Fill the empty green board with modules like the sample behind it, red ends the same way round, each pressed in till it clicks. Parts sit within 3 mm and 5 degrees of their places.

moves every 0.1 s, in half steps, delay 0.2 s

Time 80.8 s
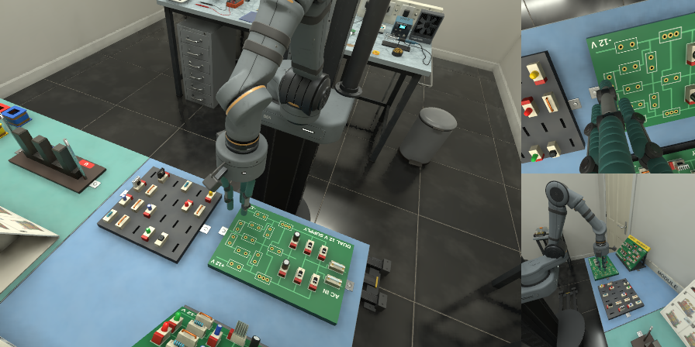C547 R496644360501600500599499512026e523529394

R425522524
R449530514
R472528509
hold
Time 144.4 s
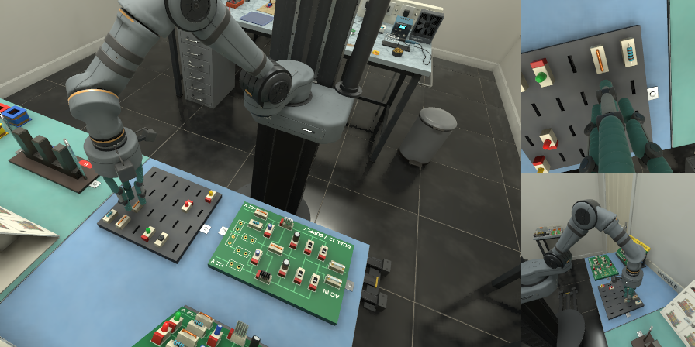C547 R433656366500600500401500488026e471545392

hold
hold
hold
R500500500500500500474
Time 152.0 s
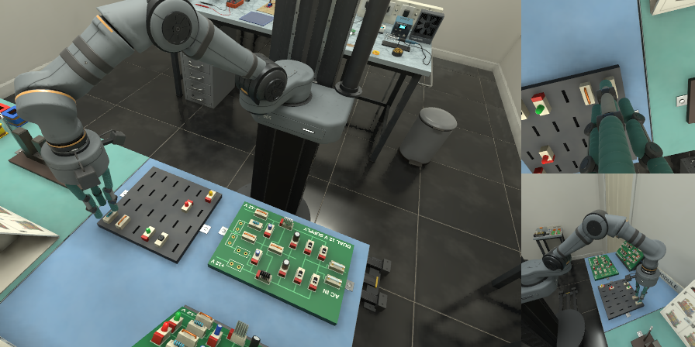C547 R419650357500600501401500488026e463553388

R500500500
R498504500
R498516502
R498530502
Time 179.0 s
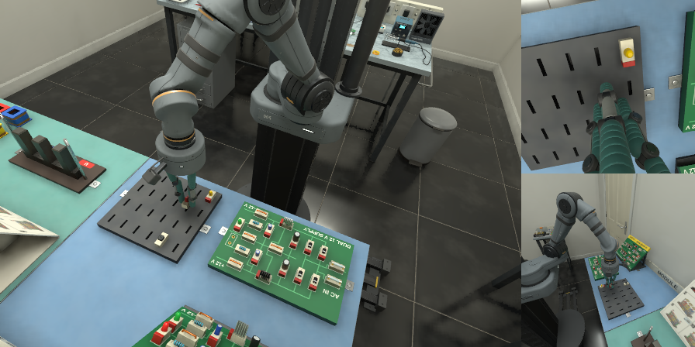C547 R467653370500600500598500519019e502539392

R533490470502410500500
R527496475500408498500
R523498479500408498500
R521500483500408498500
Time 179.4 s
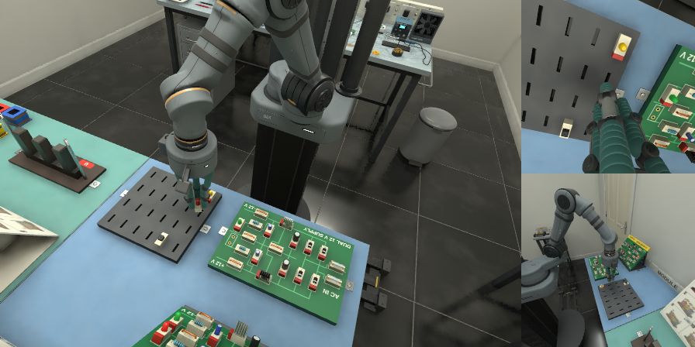C547 R474649363499600500571500570019e509535391

R521500483500408500500
R519500483498408500500
R517500483498406498500
R517500483500406498500
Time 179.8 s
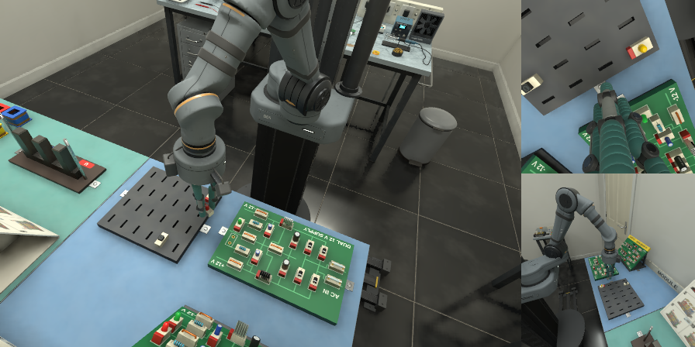C547 R479649360500600500511500599019e510535389

R519500483500408500500
R521500483500408500500
R521500483500406500500
R523502481500406500500e512502489
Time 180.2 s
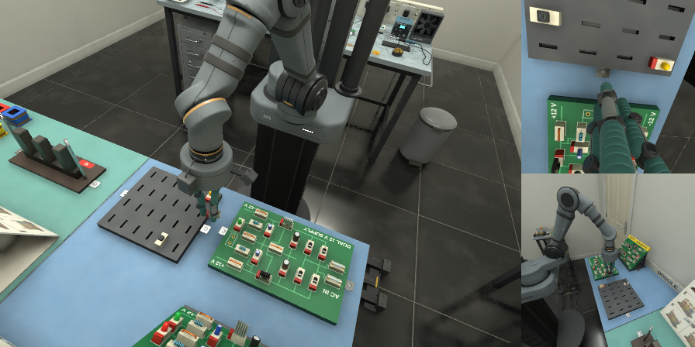C547 R483649356500600500445500583019e511534388

R527504477500406498500
R533506472500408500500
R536514466498418500500
R540522464498434500500
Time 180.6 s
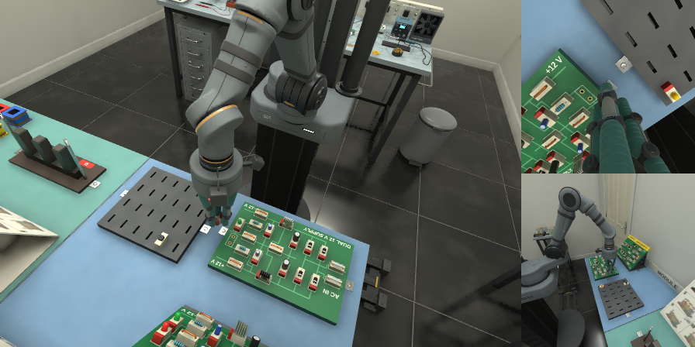C547 R488649351500600500404500529019e513534386

R529530475500460498500
R514532489
R502522498498498500500
hold
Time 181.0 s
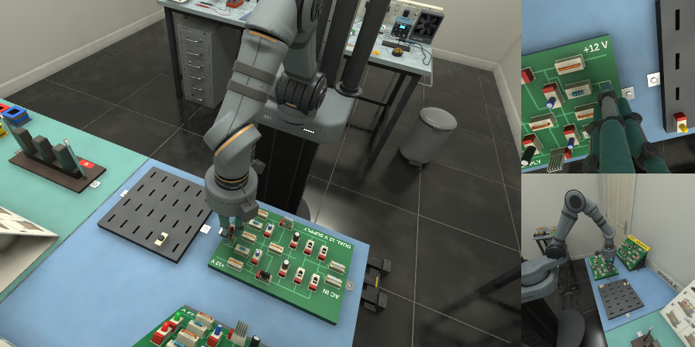C547 R495654345500600501401500488019e515536380

hold
hold
R500504500
R500506500
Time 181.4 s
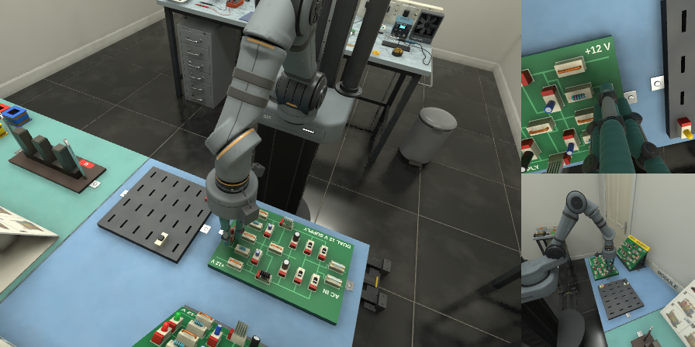C547 R495656345500600499401500488019e514537379

R500510500
R500514500
R500520500
R500522500
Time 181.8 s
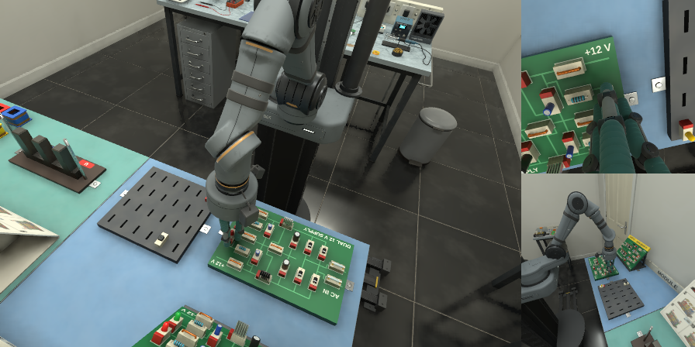C547 R495658345500600500401500488019e514538378

R500524500
R500528500
R500530500
hold
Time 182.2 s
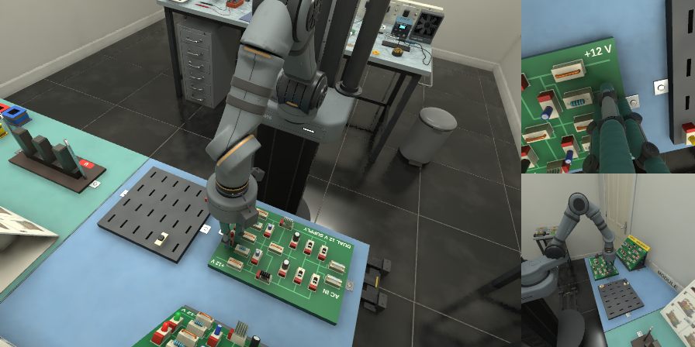C547 R495660345500600499401499488019e513539377

R500512500
R500500500
R500498500
hold
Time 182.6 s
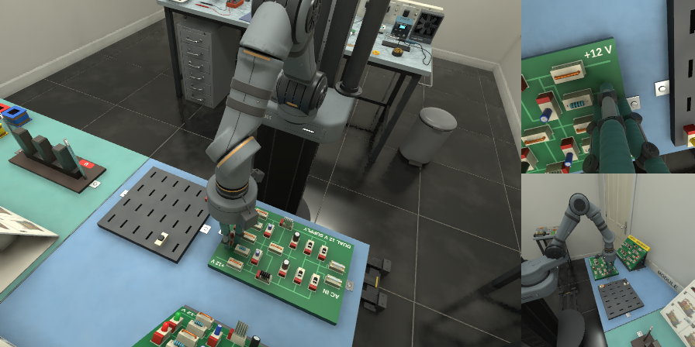C547 R495660345500600499401499488019e513540376

hold
R500496500500500500510
R500496500500500500507
hold
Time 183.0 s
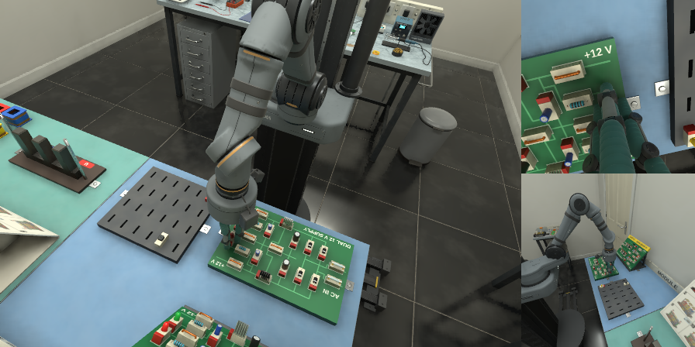C547 R495660345500600499401499488019e513539377

R500500502
R500492500
R500476500
R500454500
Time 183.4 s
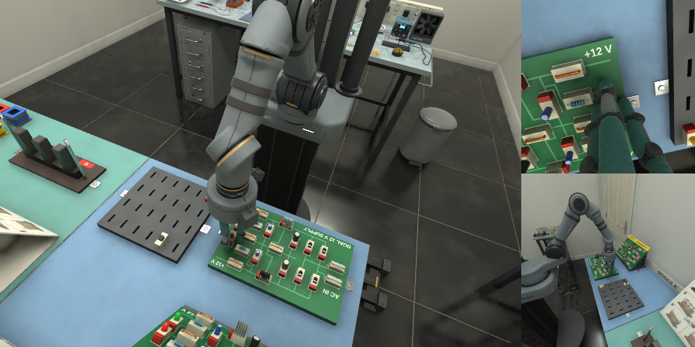C547 R495660345500600499401499488026e514539377

R500438500
R494426502
R484418509
R469418517502500500540
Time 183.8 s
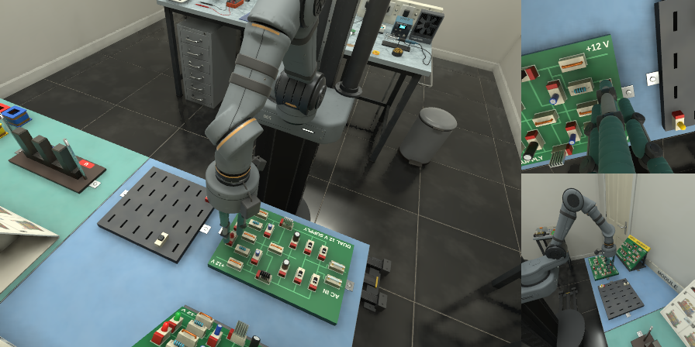C547 R495649345499600499401499488026e516535382

R451424524502500500540
R437436531500500498540
R429450533500500498540
R437468531502500500540
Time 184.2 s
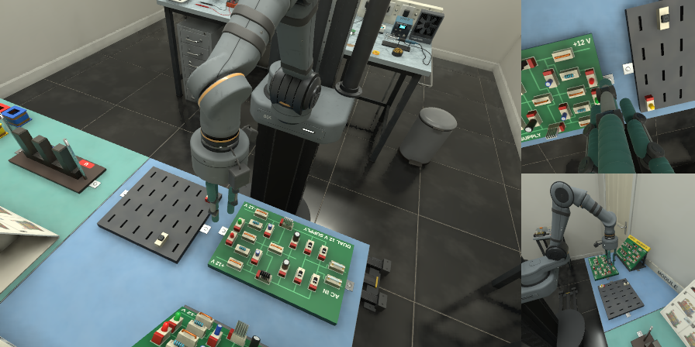C547 R487632349499600499401499488033e516530392

R451482524502500500540
R471492515502500500540
R488498507500500500540
R498500502500500502540
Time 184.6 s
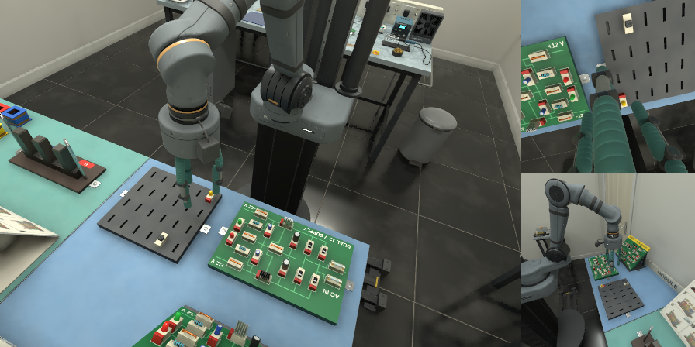C547 R475626355500600499401500488067e511528397

R500500500500500502540
R500500500500500500538
hold
hold
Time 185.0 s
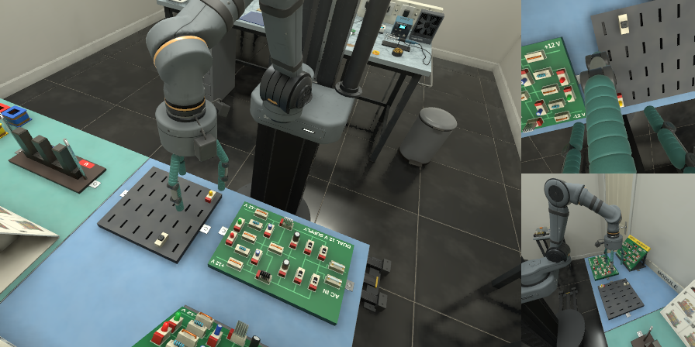C547 R475625356499600499401499488103e510528398

hold
hold
hold
hold
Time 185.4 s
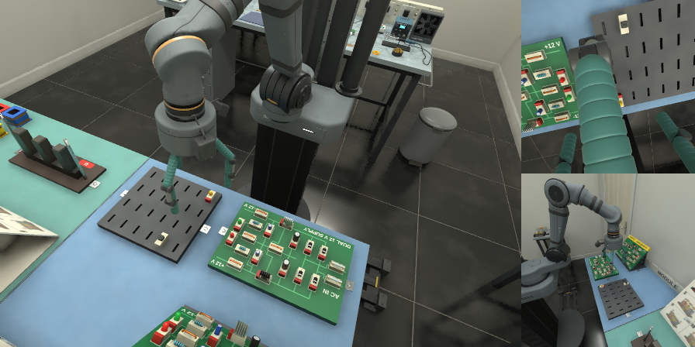C547 R474625356500600499401499488128e510528398

hold
hold
hold
hold
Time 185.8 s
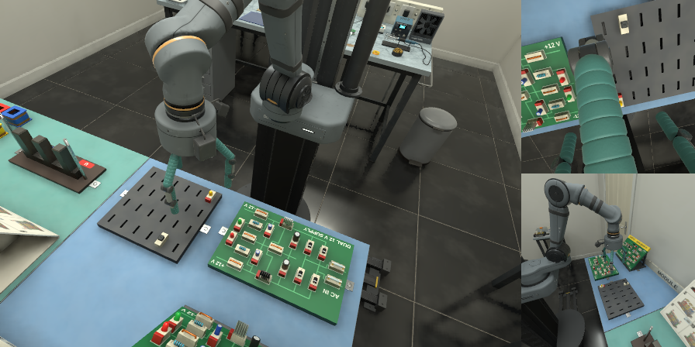C547 R474625356500600499401499488128e510528398

hold
hold
hold
hold
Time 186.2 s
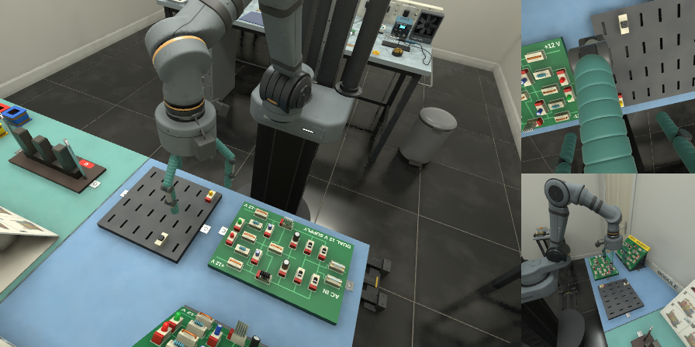C547 R474625356500600499401499488128e510528398

done
